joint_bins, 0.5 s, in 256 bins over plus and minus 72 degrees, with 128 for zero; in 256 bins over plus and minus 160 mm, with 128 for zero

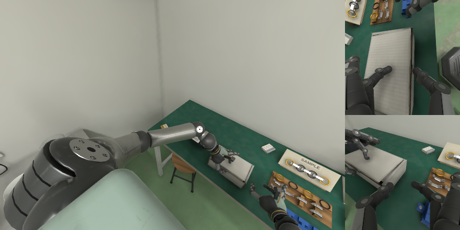R joints 32 47 -78 100 11 -25 139, 589 -105 952, 74 43 -51, 55 -83 10, 38, tips 0 -29 145, 23 103 129, 0 27 147, -23 103 129. L joints 35 30 -47 81 -56 -21 98, 591 67 936, 26 -53 -80, -95 1 -32, 46, tips 0 32 145, 23 -93 137, 0 -31 147, -23 -96 135. Torso joints 922. Base. Camera 118 55 1655, 55 49 -67, 67 -75 0

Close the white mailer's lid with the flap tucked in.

128 128 128 128 128 128 128 76 128 128 128 128 128 128 128 128 128 128 128 128 128 127 127 125 129 128 126 119 128 132 128 128 121 123 128 121 128 128 123 124 128 128 128 128
